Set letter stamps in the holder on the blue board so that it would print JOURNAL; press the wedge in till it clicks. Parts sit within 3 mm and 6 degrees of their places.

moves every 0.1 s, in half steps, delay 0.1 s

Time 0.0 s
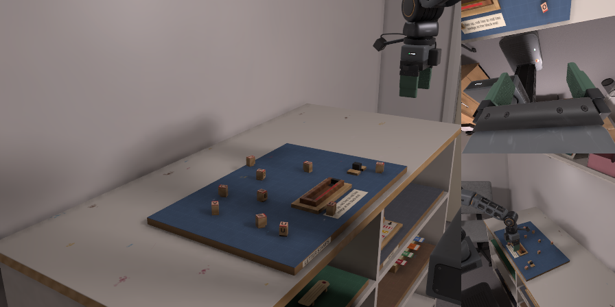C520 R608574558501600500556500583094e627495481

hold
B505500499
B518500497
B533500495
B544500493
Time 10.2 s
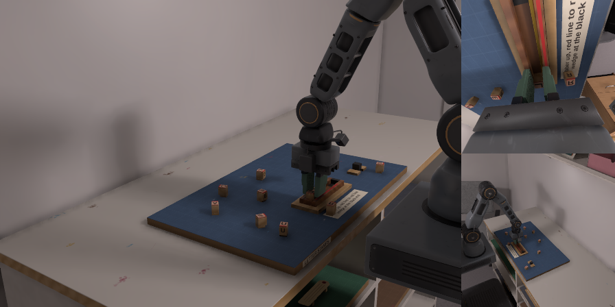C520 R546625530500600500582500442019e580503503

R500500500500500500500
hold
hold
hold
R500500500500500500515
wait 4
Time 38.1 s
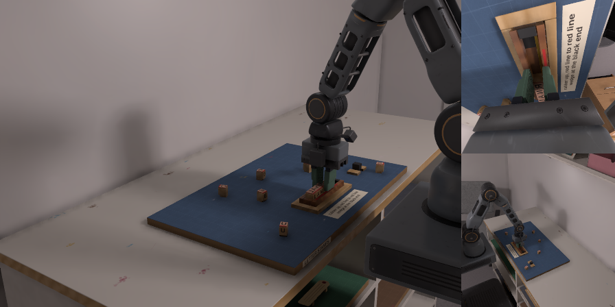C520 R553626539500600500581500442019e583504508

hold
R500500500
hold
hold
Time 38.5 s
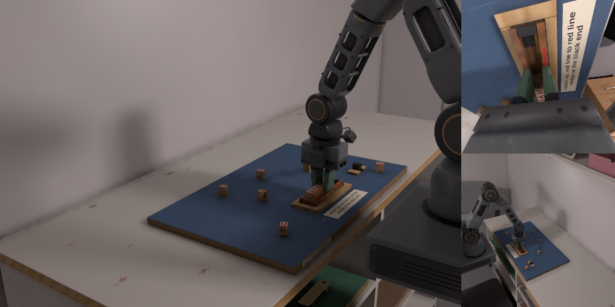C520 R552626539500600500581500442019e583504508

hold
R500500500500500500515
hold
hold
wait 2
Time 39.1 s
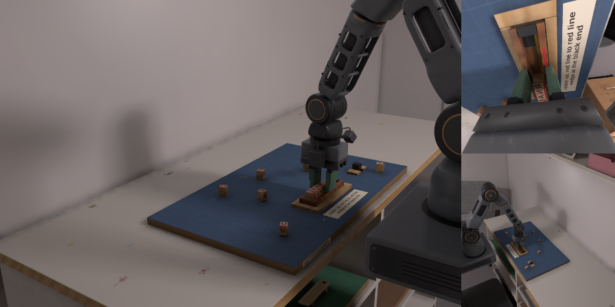C520 R552626539500600500581500442034e583504508

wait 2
R500496500
R499490498
R499480498
R499470498500498500500
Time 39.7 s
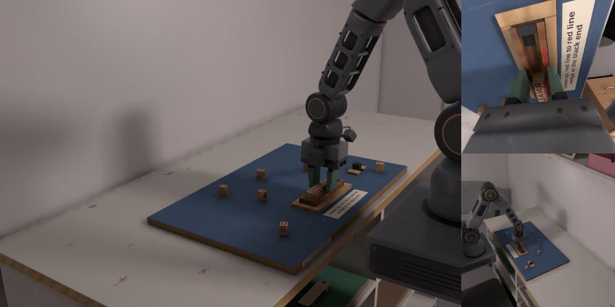C520 R552625539500600500581500442034e583503507

R494470488500484500500
R485478472502466499500
R475488452502446499500
R468496438500426500500
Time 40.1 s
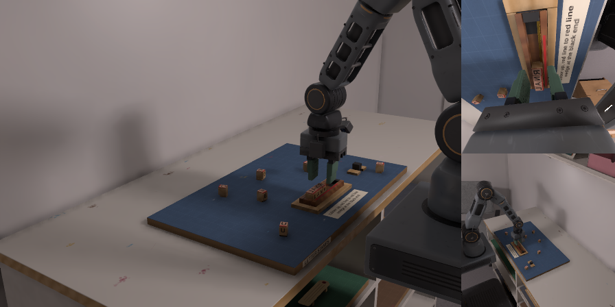C520 R551619536500600500588500453034e586500502

R465500428498416501500
R464500426500414500500
R461500424500410500500
R461500424500410500500
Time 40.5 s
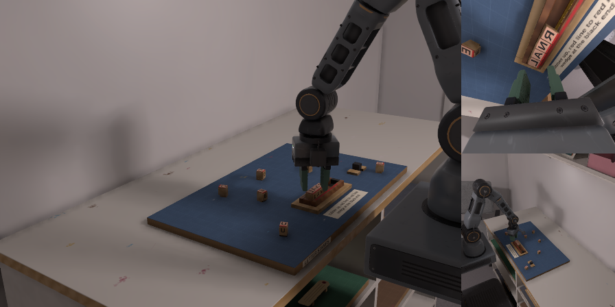C520 R543619522500600501599500511034e584499495

R463500424498412501500
R463500424498410501500
R464500426499412498500
R466502430499418498500
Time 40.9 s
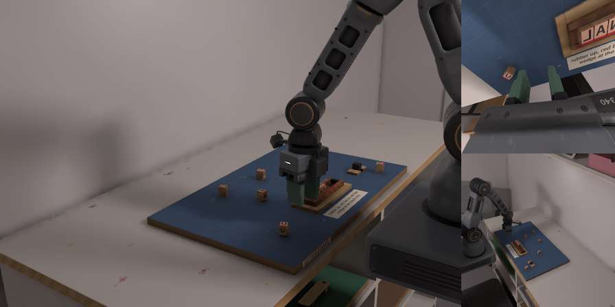C520 R534619503500600501564500577034e580500487

R471504443498432501500
R481508463498456501500
R491510482498478501500
R495512494
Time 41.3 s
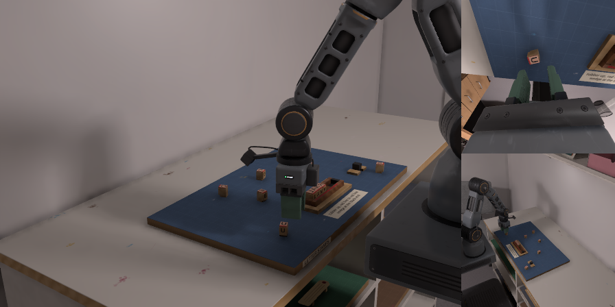C520 R529620493500600500527500596034e577501485

R499510498
R500508500500500500500
hold
hold
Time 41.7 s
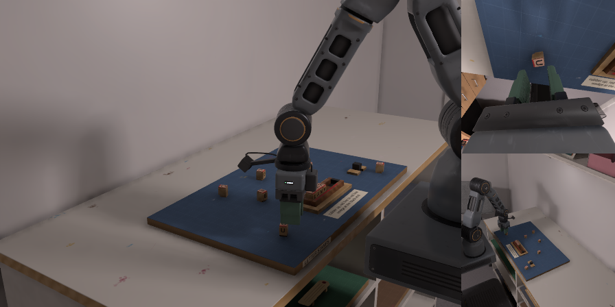C520 R529622492500600500523500597034e575502484

R500506504
R498514505
R498522505
R499526503
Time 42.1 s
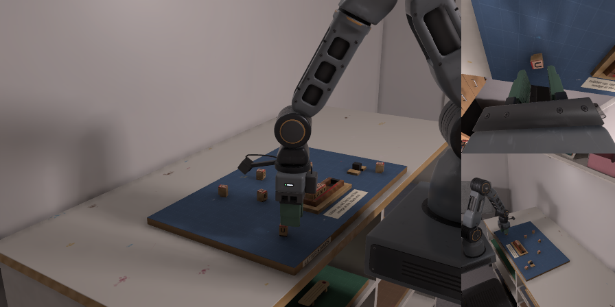C520 R528623492500600500523500597034e574502485

R500520500
R500514500
hold
R500502500
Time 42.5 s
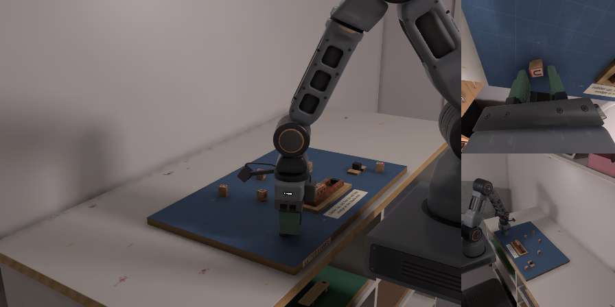C520 R528628493500600500523500597034e570505486

hold
hold
hold
R500500500500500500466
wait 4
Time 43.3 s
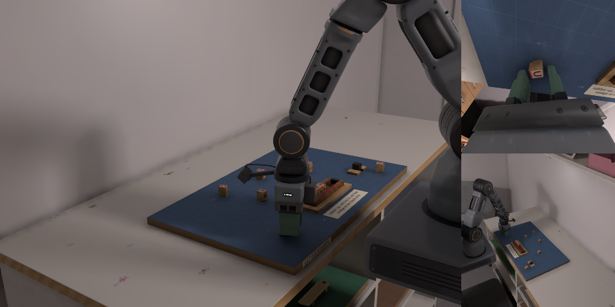C520 R528628493500600500523500597030e569505486

hold
hold
hold
R500496500
R500488500
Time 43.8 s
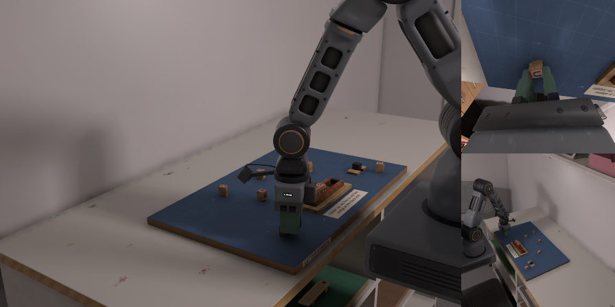C520 R528628493500600500523500597019e569505486

R501476502
R501464502
R506458508500494500500
R513460520500484500500
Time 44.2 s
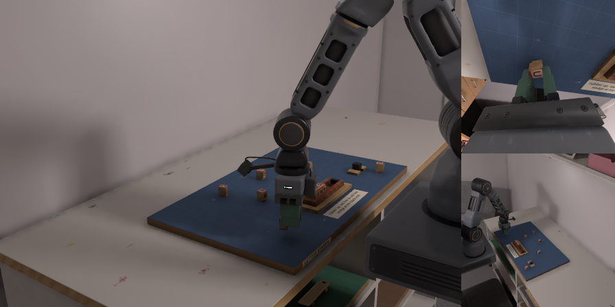C520 R528622493500600500523500597019e576501485

R525472548500468500500
R538486579502450499500
R551496600502436499500
R557500606502430499500
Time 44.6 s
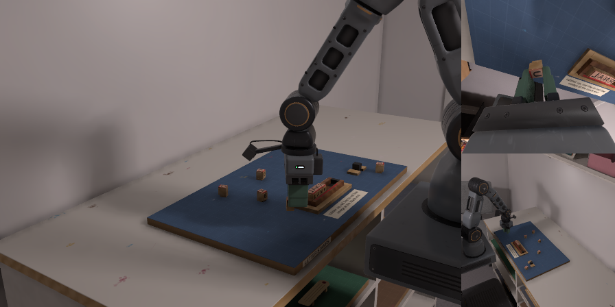C520 R535617506500600500493500600019e583499490

R559502611502426499500
R559502611502426499500
R558500608502430499500
R553500599503434501500
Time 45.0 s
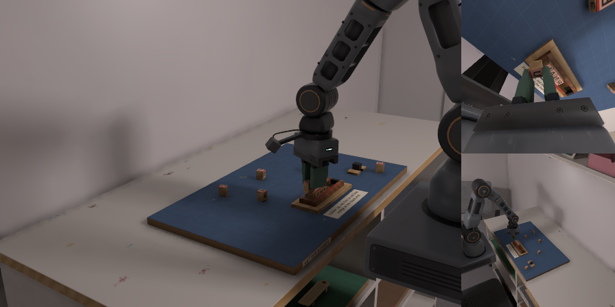C520 R548617529500600499442501582019e587499499

R540504578503448501500
R525506548502468499500
R511506521502486499500
R502506508
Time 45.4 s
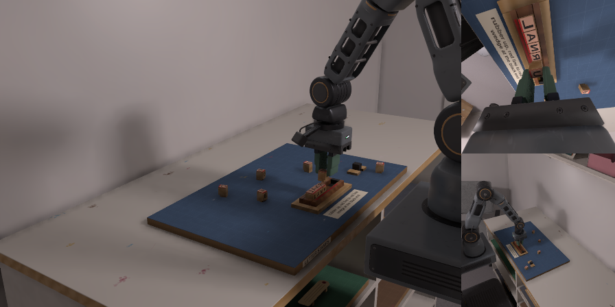C520 R555618543500600500419500559019e589500504

hold
hold
R500500500
hold
hold
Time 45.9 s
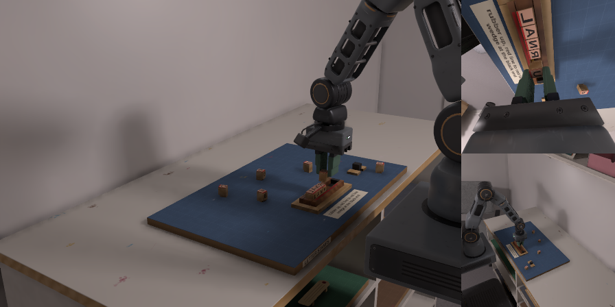C520 R555618544500600500419500559019e588501504

hold
R503502501
R503506501
R503508501
R503508501
R502508499
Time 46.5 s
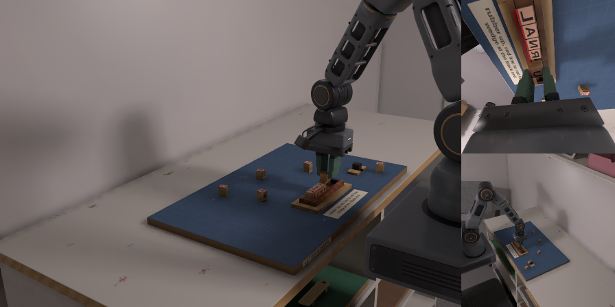C520 R556619544500600500419500559019e588501505

R500510500
R500510500
R500508500
R500508500
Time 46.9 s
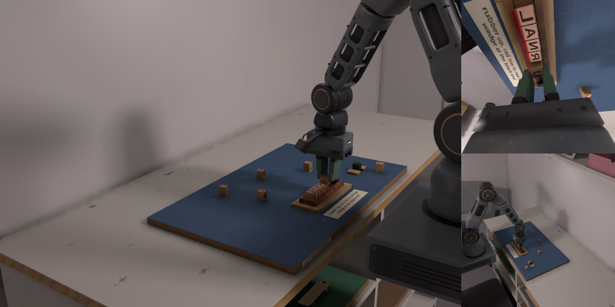C520 R556622544500600500419500559019e587502506

R500510500
R498510501
R498508501
R500508500
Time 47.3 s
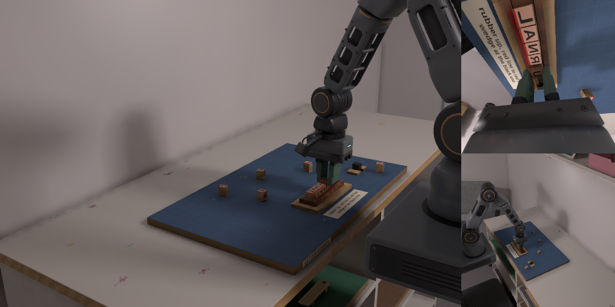C520 R556624544500600500419500559019e586503508

R500510500
R499510498
R497508495
R497504495
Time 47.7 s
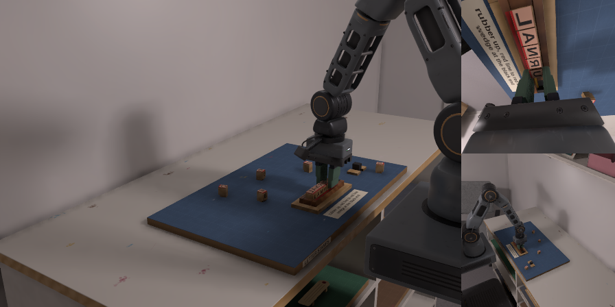C520 R556626544500600500419500559019e584504509

hold
hold
R500500500
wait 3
R500500500500500500515
hold
hold
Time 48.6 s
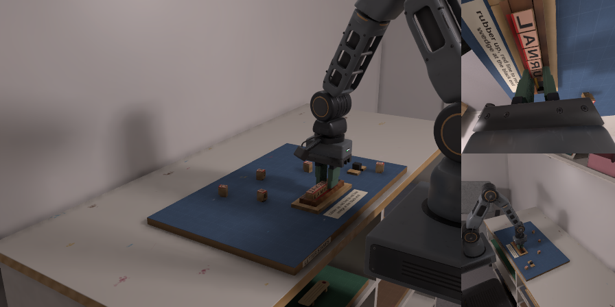C520 R556625543500600500419500559019e584504509

hold
hold
hold
hold
R500496500
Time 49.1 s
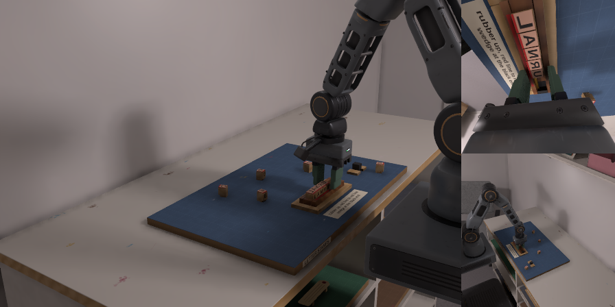C520 R556626543500600500419500559034e584504509

R500490500
R500480500
R503470501499498498500
R515472512499496498500
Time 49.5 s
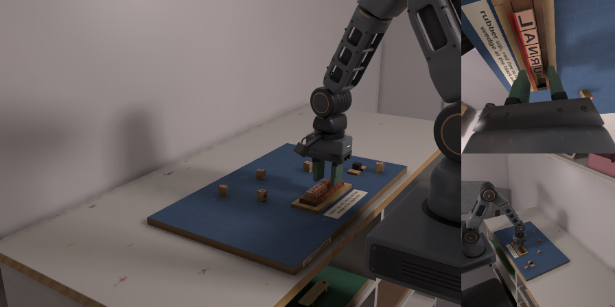C520 R556622543500600500419500558034e586503507

R533482528500494500500
R552490548500492500500
R568496562500488500500
R577500571500484500500
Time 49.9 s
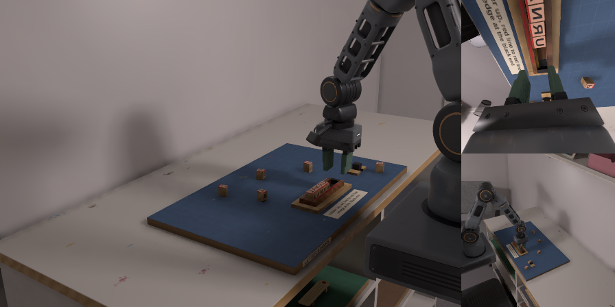C520 R564619551500600500416500554034e591501507

R580502572502484499500
R581500571502486499500
R581500571500486500500
R580502572500484500500
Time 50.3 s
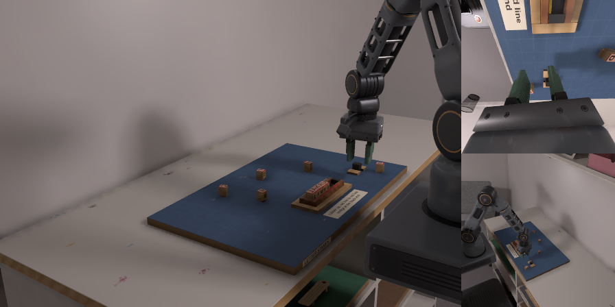C520 R582619566499600500410500544034e597503514

R575502567501486497500
R558504551501490497500
R538508534502492499500
R518512518
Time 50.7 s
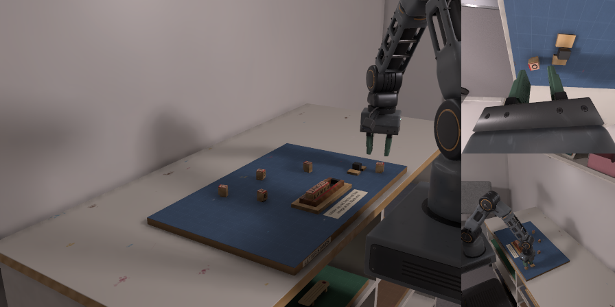C520 R596619579500600499406500535034e603506522

R505512506
R500510500
R500506500
R500504500
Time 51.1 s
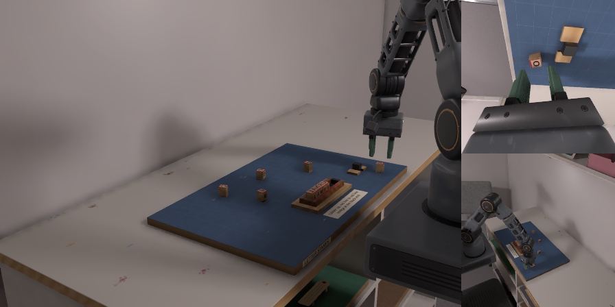C520 R597621580500600500406500534034e604508525

hold
hold
R501506497
R503514496
